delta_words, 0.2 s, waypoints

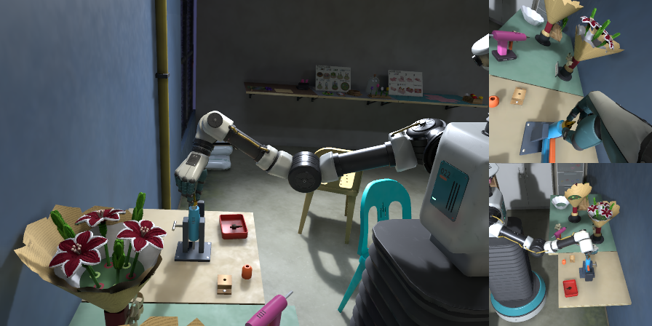R -115 502 870, 0 100 0, -43 0 -90, 4, tips 15 33 124, 15 61 125, 7 43 71, -10 41 63, -21 39 57. Base. Camera 697, 3 39 92, 100 -7 0

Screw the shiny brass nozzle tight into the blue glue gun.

R right 1 down 1 away 1 cw 25 close 4t502515495i503483494m500500497r500500497l500501498 B500500500
